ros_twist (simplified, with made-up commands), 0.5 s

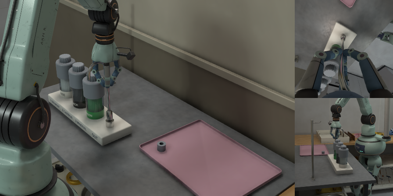R 446 63 1031, 0 -1 -100, -92 40 0, 3, tips 0 -13 146, 5 3 145, -8 5 146. Base. Camera -549 -625 1647, 77 41 -49, 48 -88 0

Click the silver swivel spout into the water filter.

twist: {linear: {x: 0.000, y: 0.000, z: -0.045}, angular: {x: 0.00, y: 0.00, z: 0.00}}
gripper: {position: 0.007}
thumb: {thumb_x: 0.002, thumb_y: -0.002, thumb_z: 0.003}
index: {index_x: -0.010, index_y: -0.004, index_z: -0.010}
middle: {middle_x: 0.006, middle_y: 0.012, middle_z: 0.002}
cmd_vel: {linear: {x: 0.000, y: 0.000}, angular: {z: 0.000}}
